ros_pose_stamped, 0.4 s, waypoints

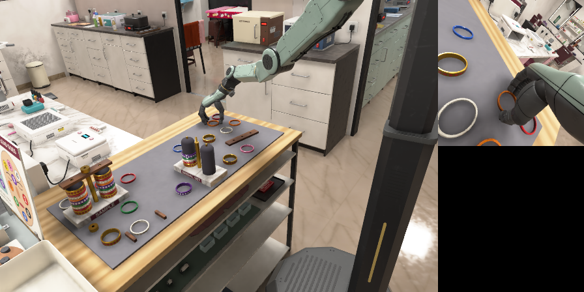R 718 -226 27, 1 0 -100, 90 44 1, 55, tips 20 15 149, 27 90 150, 5 87 150, -16 83 145. Base. Camera -92 942 723, 48 -71 -51, -85 -52 -7
pose: {position: {x: 0.7184, y: -0.2259, z: 0.0266}, orientation: {x: 0.530, y: 0.848, z: 0.003, w: 0.001}}
gripper: {position: 0.0550}
thumb: {thumb_x: 0.0199, thumb_y: 0.0145, thumb_z: 0.1487}
index: {index_x: 0.0274, index_y: 0.0898, index_z: 0.1501}
middle: {middle_x: 0.0047, middle_y: 0.0874, middle_z: 0.1501}
ring: {ring_x: -0.0159, ring_y: 0.0832, ring_z: 0.1454}
base: {forward: 0.0000, left: 0.0000, turn_left: 0.000}

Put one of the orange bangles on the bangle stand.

pose: {position: {x: 0.7158, y: -0.2217, z: 0.0466}, orientation: {x: 0.528, y: 0.849, z: 0.002, w: 0.002}}
gripper: {position: 0.0387}
thumb: {thumb_x: 0.0193, thumb_y: 0.0201, thumb_z: 0.1490}
index: {index_x: 0.0274, index_y: 0.0886, index_z: 0.1501}
middle: {middle_x: 0.0048, middle_y: 0.0845, middle_z: 0.1499}
ring: {ring_x: -0.0159, ring_y: 0.0821, ring_z: 0.1454}
base: {forward: 0.0001, left: 0.0000, turn_left: 0.000}
